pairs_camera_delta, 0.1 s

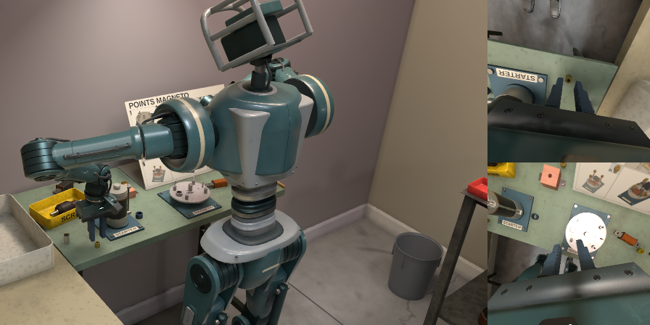R -179 -8 1906, -38 77 51, 33 -41 85, 30. L -433 214 1733, -11 88 46, -77 21 -60, 22. Base. Camera 1891, 11 -88 -46

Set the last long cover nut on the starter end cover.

R: position x=+0 y=+0 z=+0 | L: position x=-1 y=+2 z=+1 | base forward=+0 left=+0 turn_left=+0.0
